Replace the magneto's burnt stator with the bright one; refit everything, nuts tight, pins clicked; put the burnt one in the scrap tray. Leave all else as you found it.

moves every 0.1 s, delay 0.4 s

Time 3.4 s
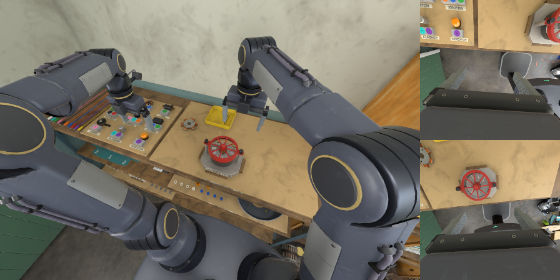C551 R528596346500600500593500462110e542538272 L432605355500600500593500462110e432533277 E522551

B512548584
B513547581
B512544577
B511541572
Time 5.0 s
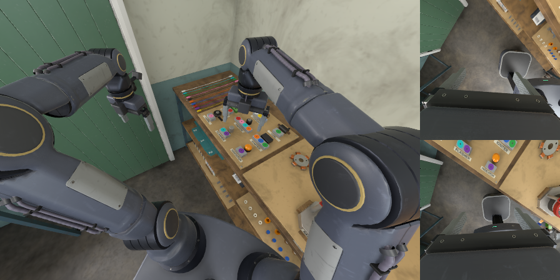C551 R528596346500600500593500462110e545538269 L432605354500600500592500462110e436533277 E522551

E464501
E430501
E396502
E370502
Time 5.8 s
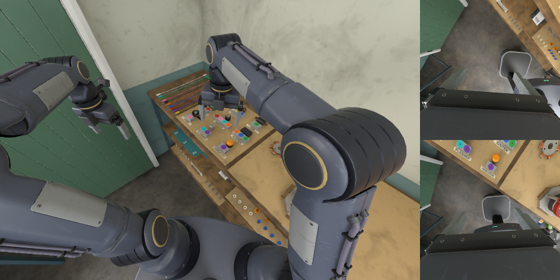C551 R494596349500600500599500490110e532538280 L400605330500600500599500490110e425533257 E506551

E412502
L502499500
hold
hold
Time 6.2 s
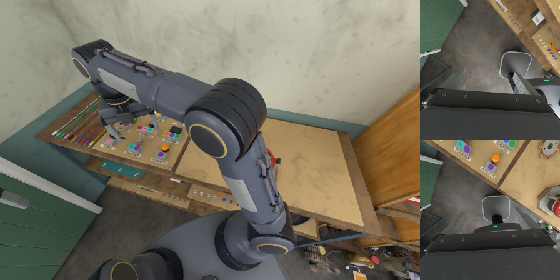C551 R428596325500600500587500549110e498537290 L361605255500600500587500548110e423533210 E471552

hold
hold
hold
hold
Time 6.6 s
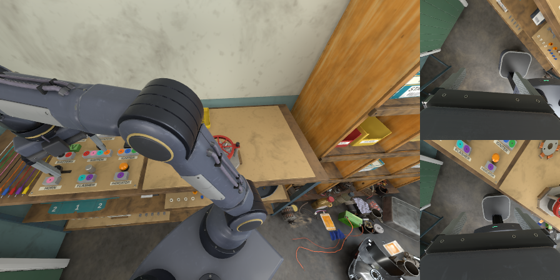C552 R408596305500600500574500568110e484537288 L359605222500600500574500567110e431533192 E458552

R513504507500502500500
R524510515500505500460
R534514522500508500460
R538515525500510500460
R542517527500510500460
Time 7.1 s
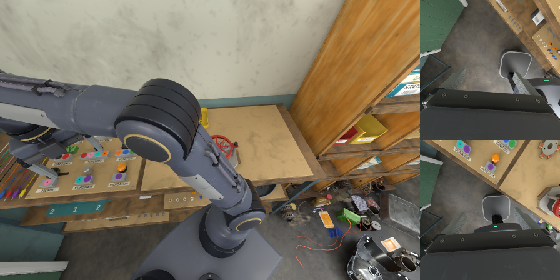C552 R408596305500600500573500568110e484537288 L359605222500600500574500568110e431533192 E457552

R544518528500510500460
R546518530500510500460
R545518529500511500500
R544518529500510500500
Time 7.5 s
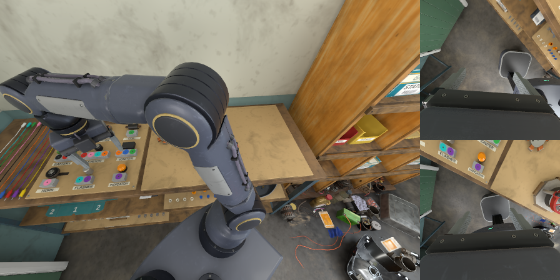C552 R423603316500600500582500557074e497532292 L359605222500600500574500568110e431533192 E457552

R544518529500510500500
R545518529500510500500
R544518528501510500500
R546519529501511500500
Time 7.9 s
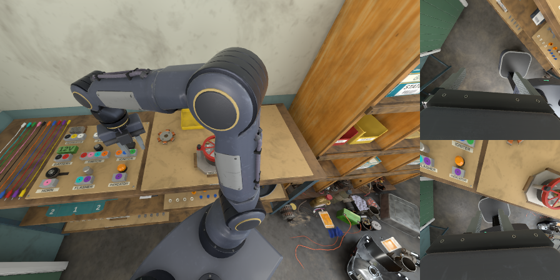C552 R441611328500600499590500545034e510530296 L359605222500600500574500568110e430533192 E457552

R544518529500510500500e516500505
R545519529500510500500
R544519528500510499500
R541518526500510499500
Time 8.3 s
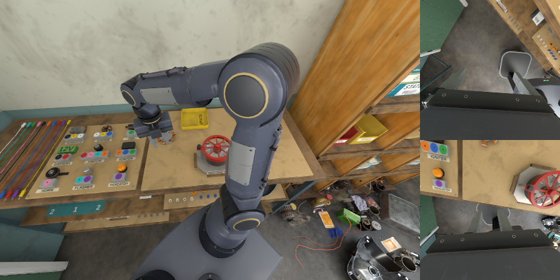C552 R457618338500600500594500533034e518530299 L359605222500600500574500568110e430533192 E457552

R537518524500510500500
R527519517501509500500
R518518511501507500500
R510512505
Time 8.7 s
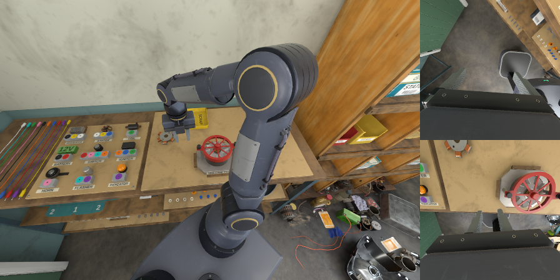C552 R474626350500600499598500519034e524530302 L359605222500600500574500568110e430533192 E457552

hold
hold
hold
hold
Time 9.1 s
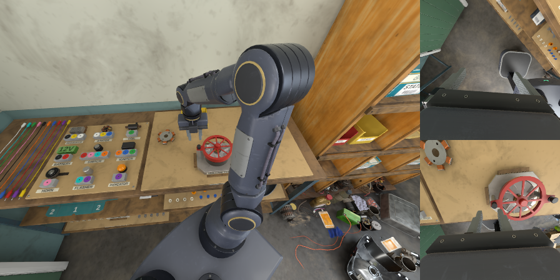C552 R485634357500600500600500507034e523531305 L359605222500600500574500568110e430533192 E457552

hold
R501499499
hold
R501499499
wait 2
R506510498
R510522496500499500500
R508530497500498500500
R504531498500497500500
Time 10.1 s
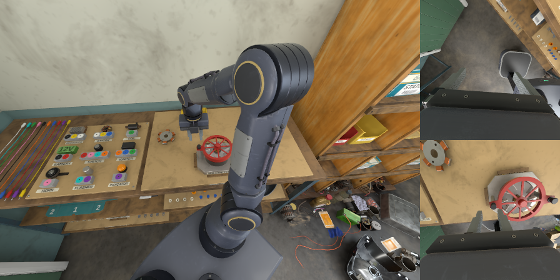C552 R485634357500600500600500507034e523531305 L359605222500600500574500568110e430533192 E457552

R501525499
R501517499
R501508500
hold
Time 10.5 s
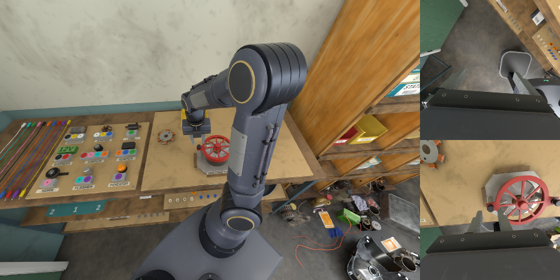C552 R487641356500600500600500509034e520532306 L359605222500600500574500568110e430533192 E457552

R501500499
R501500499500500500466
hold
hold
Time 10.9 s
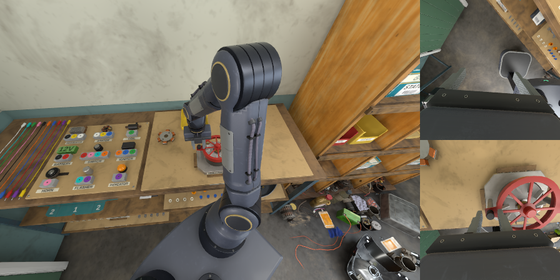C552 R487649356500600500599500510034e514533310 L359605222500600500574500568110e430533192 E457552

hold
hold
hold
R501498499
R501494499
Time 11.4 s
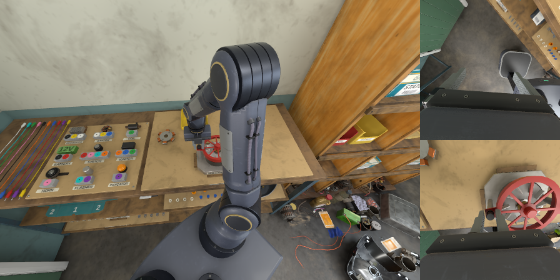C552 R487650356500600500599500510018e514533310 L359605222500600500574500568110e430533192 E457552

R501488499
R501482499
R501481499
R501489500
hold
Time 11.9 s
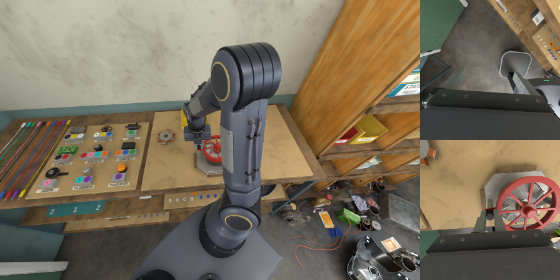C552 R487649355500600500599500510017e515533309 L359605222500600500574500568110e430533192 E457552

hold
R501500499
R499500500
R490500506
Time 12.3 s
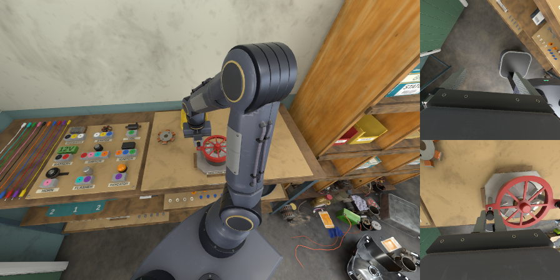C552 R487644356500600500599500510017e519532308 L359605222500600500573500568110e430533192 E457552

R478501513
R466503520
R459509524
R464523521
R474538516
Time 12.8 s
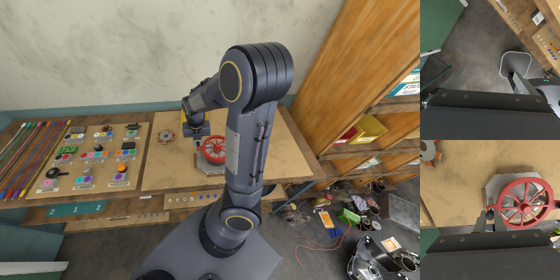C552 R484644358500600500599500510017e514533309 L359605222500600500574500568110e430533192 E457552

R487548508e466525523
R496550503e473524522
R501546499e480522520
R502538499e485520518
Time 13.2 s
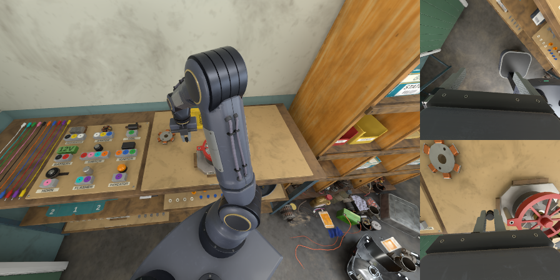C552 R471648366501600499599499510017e501538315 L359605222500600500574500568110e431533192 E457552

R502528500
R501518500
R501508500
R501502499
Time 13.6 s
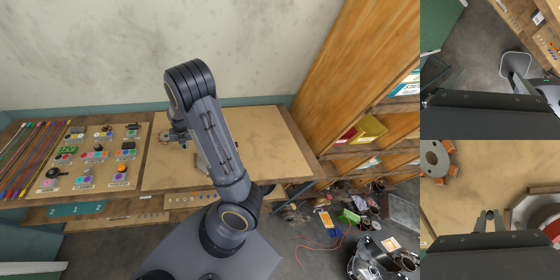C552 R467670368500600500599500510017e488550326 L359605222500600500574500568110e431533192 E457552

hold
hold
R501500499500500500518
hold
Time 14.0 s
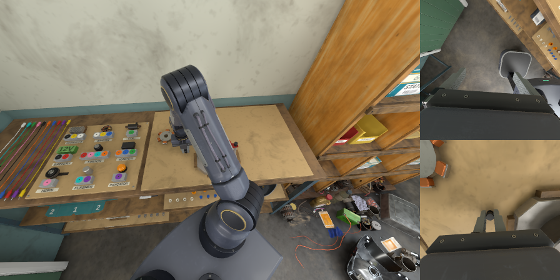C552 R467676368500600500599500510017e486552328 L359605222500600500574500568110e431533192 E457552

hold
hold
hold
hold
R501492500
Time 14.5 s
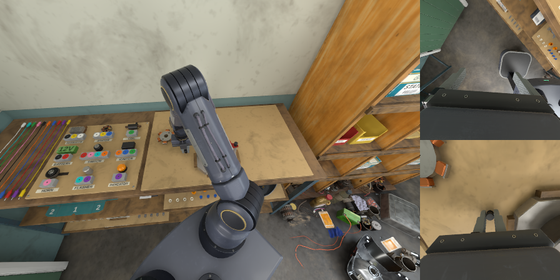C552 R467677368500600500599500510031e486552329 L359605222500600500574500568110e431533192 E457552

R501480500
R501465500
R501454500
R504447499
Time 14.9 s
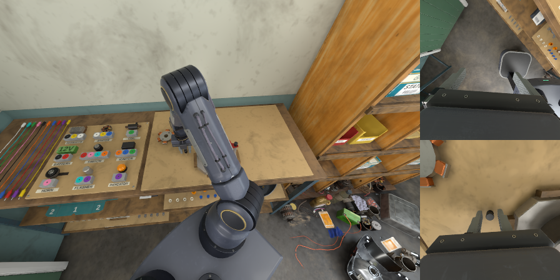C552 R467677368500600500599500510035e486552328 L359605222500600500574500568110e431533192 E457552

R510447498
R522453497
R538468495
R550481493
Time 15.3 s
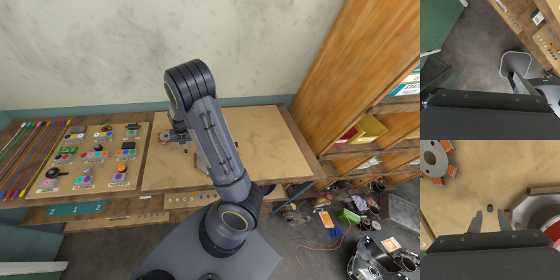C552 R467664368500600500599500510035e491546323 L359605222500600500574500568110e431533192 E457552

R555490493
R556494493
R556495493
R556496492
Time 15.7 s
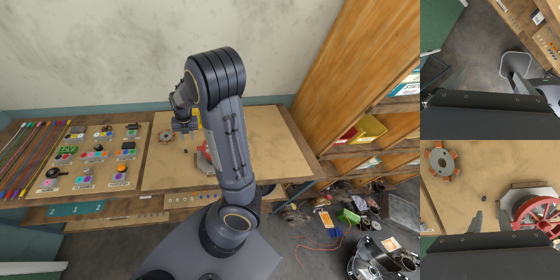C552 R478645366500600500599500510035e509535313 L359605222500600500574500568110e431533192 E457552

R557495492
R554495492
R551496493
R544496494
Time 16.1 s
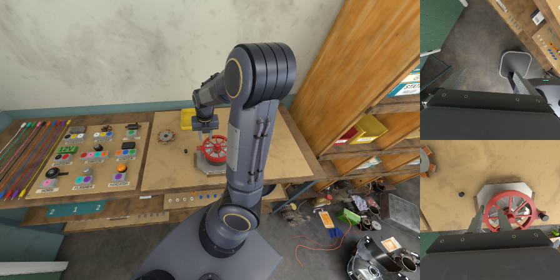C552 R498643364500600500599500510035e522533310 L359605222500600500574500568110e430533192 E457552

R537497495
R524498496
hold
R502499499
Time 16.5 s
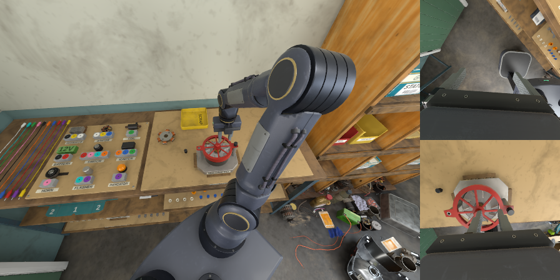C552 R522641361500600500599500510035e542533302 L359605222500600500574500568110e430533192 E457552

hold
hold
hold
R500511501
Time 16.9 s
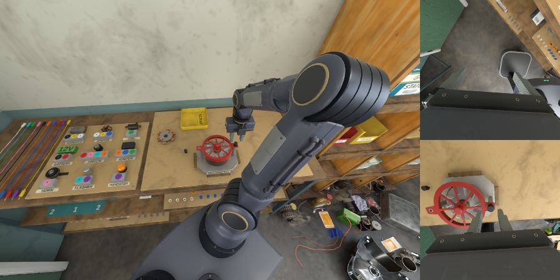C552 R531640359500600500599500510035e546534300 L359605222500600500574500568110e430533192 E457552

R501522502
R502524501
R502518500
R501510499
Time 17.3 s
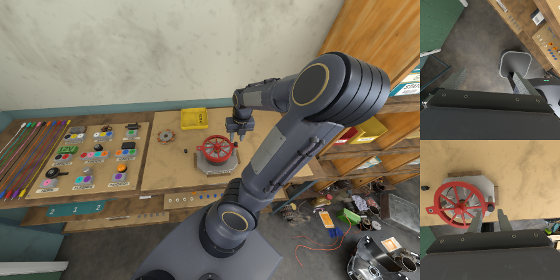C552 R530640360500600500599500510035e546534300 L359605222500600500574500568110e430533192 E457552

hold
hold
R501499500500500500466
hold
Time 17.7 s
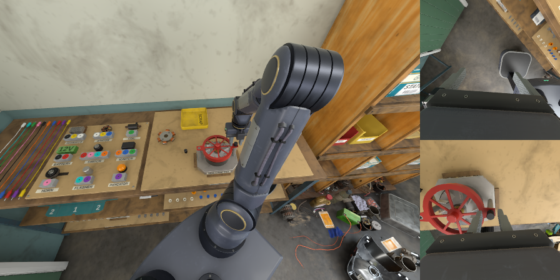C552 R531649360500600500599500510035e535533306 L359605222500600500574500568110e430533192 E457552

hold
hold
hold
hold
R500499499
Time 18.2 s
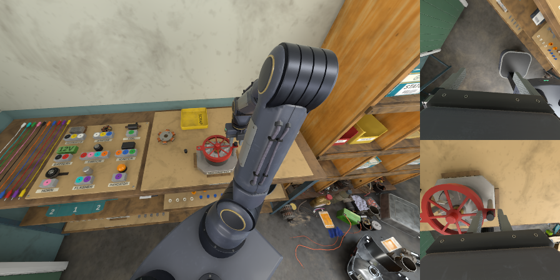C552 R531649360500600500599500510028e534533308 L359605222500600500574500568110e430533192 E457552

R500494499
R500488499
R500483499
R500482499
R500490499
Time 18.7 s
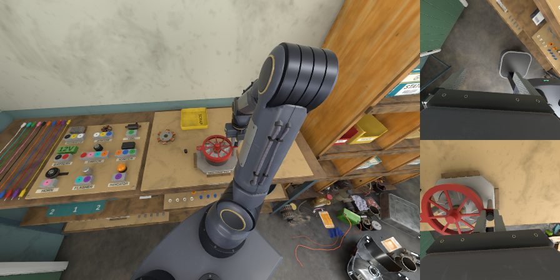C552 R531649360500600500599500510017e534533307 L359605222500600500574500568110e430533192 E457552

hold
hold
R501499499
R501499499
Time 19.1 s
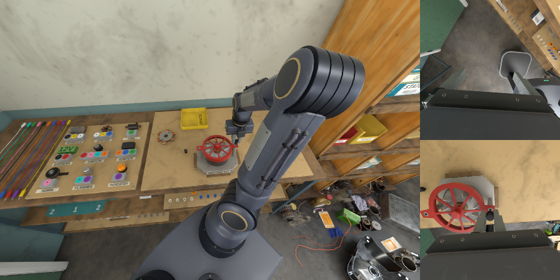C552 R531644360500600500599500510017e540533303 L359605222500600500574500568110e430533192 E457552

R502499499
R511498498
R522498497
R536506496
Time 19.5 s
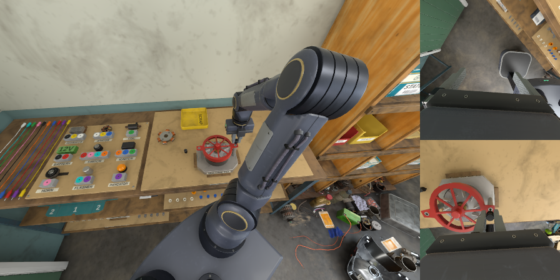C552 R531643360500600500599500510017e541533303 L359605222500600500574500568110e430533192 E457552

R544517495e480498513
R545528495e462501532
R539535497e461509546
R528543498e474519553
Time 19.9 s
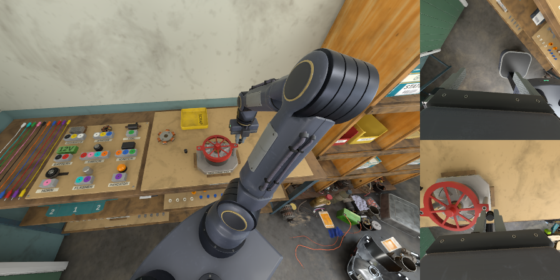C552 R536643359500600500599500510017e544533301 L359605222500600500574500568110e430533192 E457552

R517547499e489524552
R509546498e498525545
R503538498e504522533
R500528498e505517523
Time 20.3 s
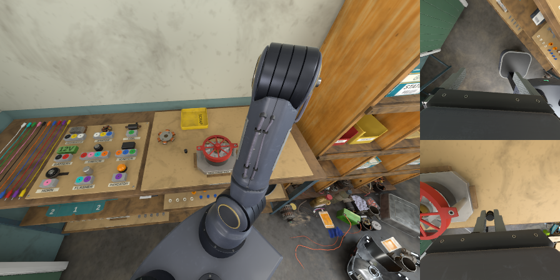C552 R553655358500600499599500510017e532534312 L359605222500600500574500568110e430533192 E457552

R500520499e505513515
R500510499e503507508
hold
hold
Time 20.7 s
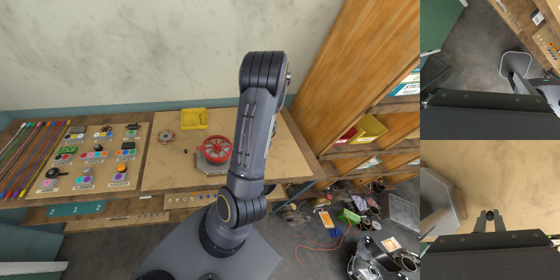C552 R556674357500600499599500510017e530546333 L359605222500600500574500568110e430533192 E457552

hold
R500501499500500501518
hold
hold
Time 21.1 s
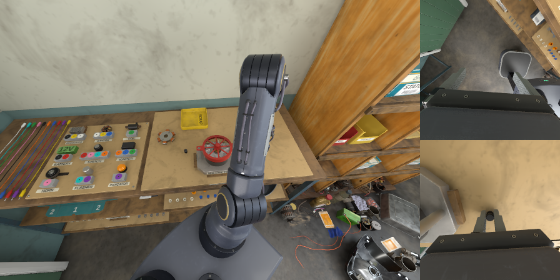C552 R556677358500600500599500510017e531548335 L359605222500600500574500568110e430533192 E457552

hold
hold
hold
R501493500
R501480500
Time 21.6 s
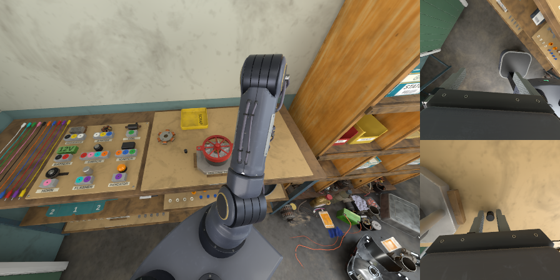C552 R556677357500600500599500510034e531548335 L359605222500600500574500568110e430533192 E457552

R500464500
R499451499
R492446499500500500503
R480448498e524475438
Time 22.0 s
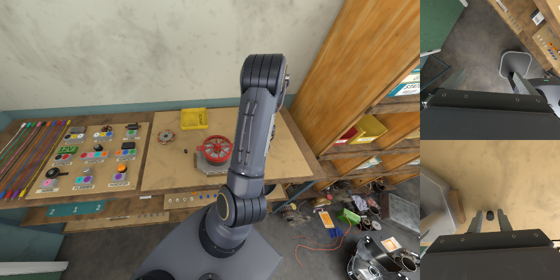C552 R556675357500600500599500510035e531547334 L359605222500600500574500568110e430533192 E457552

R466458498e539485442
R455472499e537495460
R447482500
R442487500
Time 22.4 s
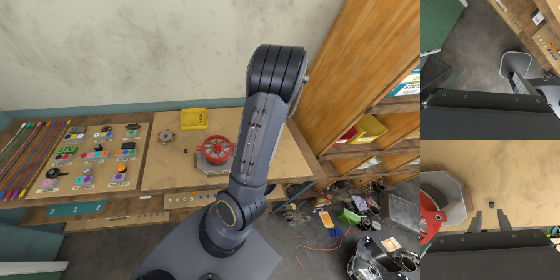C552 R552654358499600500599501511035e534534312 L359605222500600500574500568110e430533192 E457552

R442488500
R446490499
R452490499
R460492499
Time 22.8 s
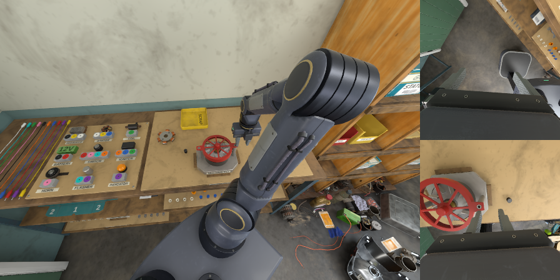C552 R532644358500600500599500511038e544533301 L359605222500600500574500568110e430533192 E457552

R474495499
R487497499
hold
hold
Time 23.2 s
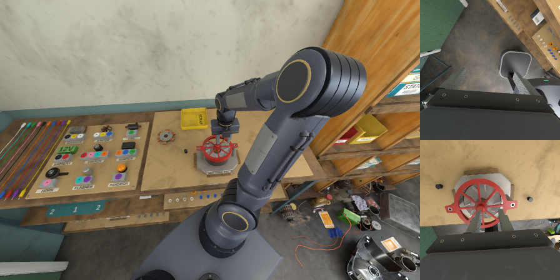C552 R513641358500600500599500510038e541533303 L359605222500600500574500568110e430533192 E457552

hold
hold
R502512500
R503523501500501500500
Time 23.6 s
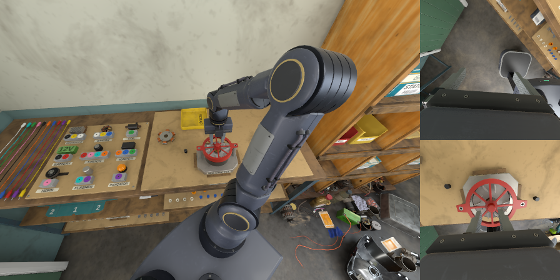C552 R508640357500600500599500510038e538532304 L359605222500600500574500568110e430533192 E457552

R503525500
R502519500
R501509499
R501503499
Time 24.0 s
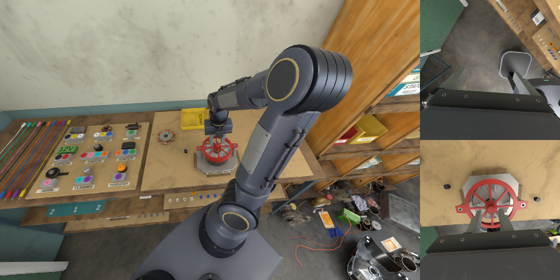C552 R509645358500600500600500510038e534532306 L359605222500600500574500568110e430533192 E457552

hold
R501499500500500500463
hold
hold
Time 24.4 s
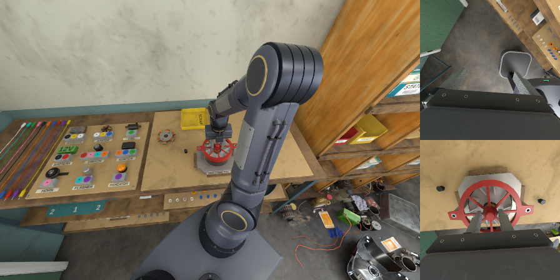C552 R509650358500600500600500509038e529533309 L359605222500600500574500568110e430533192 E457552

R501500499
hold
hold
R501497499
R501486499
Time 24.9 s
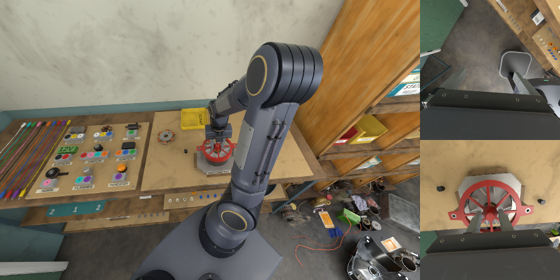C552 R509650358500600500600500509031e529533309 L359605222500600500574500568110e430533192 E457552

R501472500
R504457502
R511451505
R526465513
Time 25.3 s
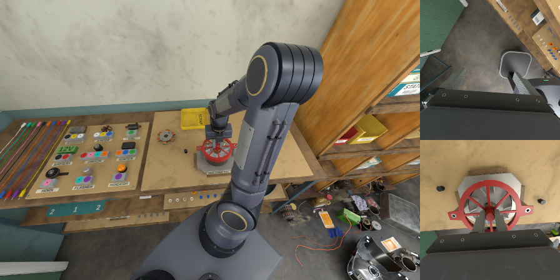C552 R509649358500600500600500509021e530533309 L359605222500600500574500568110e430533192 E457552

R540488522
R548505527
R549514528
R549518527
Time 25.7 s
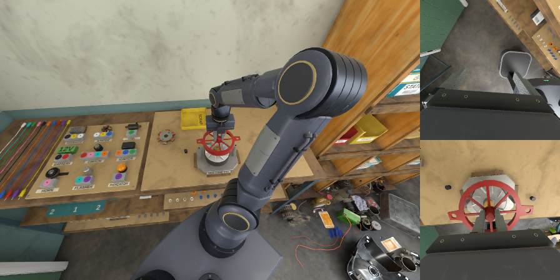C552 R511634359500600500600500510021e543533301 L359605222500600500574500568110e430533192 E457552

R549519527
R549519527
R549521527
R543528524
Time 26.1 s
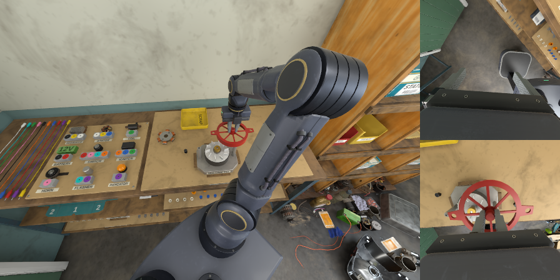C552 R531635370499600499600501509021e535533307 L359605222500600500574500568110e430533192 E457552

R536537519501499500500
R523546512e496528540
R511550505
R502548500
